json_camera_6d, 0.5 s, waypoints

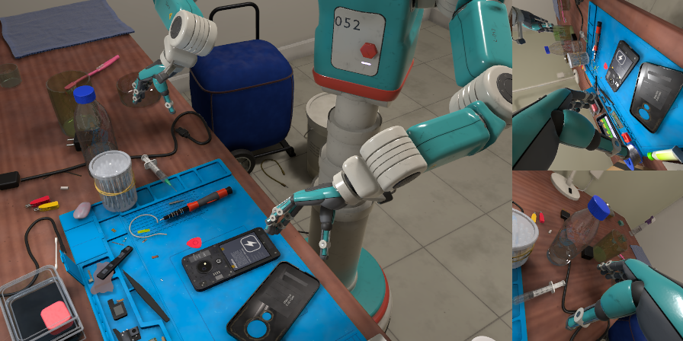R -183 -118 851, -6 82 57, -89 -29 34, 63, tips 10 -8 81, 14 69 82, 3 70 83, -8 70 80, -19 69 68. L 57 93 626, -33 94 12, 78 34 -52, 63, tips 10 8 81, 14 -69 82, 3 -70 83, -8 -70 80, -19 -69 68. Camera 608, 0 -75 -66
{"right": {"position": [-0.183, -0.118, 0.851], "rotation": [-0.443, 0.490, -0.751, -0.895, -0.294, 0.336], "gripper": 0.063, "thumb": [0.010, -0.008, 0.081], "index": [0.014, 0.069, 0.082], "middle": [0.003, 0.070, 0.083], "ring": [-0.008, 0.070, 0.080], "little": [-0.019, 0.069, 0.068]}, "left": {"position": [0.057, 0.093, 0.626], "rotation": [0.529, 0.081, 0.845, 0.781, 0.344, -0.521], "gripper": 0.063, "thumb": [0.010, 0.008, 0.081], "index": [0.014, -0.069, 0.082], "middle": [0.003, -0.070, 0.083], "ring": [-0.008, -0.070, 0.080], "little": [-0.019, -0.069, 0.068]}}

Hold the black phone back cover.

{"right": {"position": [-0.183, -0.073, 0.891], "rotation": [-0.443, 0.490, -0.751, -0.895, -0.293, 0.336], "gripper": 0.063, "thumb": [0.010, -0.008, 0.081], "index": [0.014, 0.069, 0.082], "middle": [0.003, 0.070, 0.083], "ring": [-0.008, 0.070, 0.080], "little": [-0.019, 0.069, 0.068]}, "left": {"position": [0.057, 0.137, 0.665], "rotation": [0.529, 0.082, 0.845, 0.780, 0.345, -0.522], "gripper": 0.063, "thumb": [0.010, 0.008, 0.081], "index": [0.014, -0.069, 0.082], "middle": [0.003, -0.070, 0.083], "ring": [-0.008, -0.070, 0.080], "little": [-0.019, -0.069, 0.068]}}
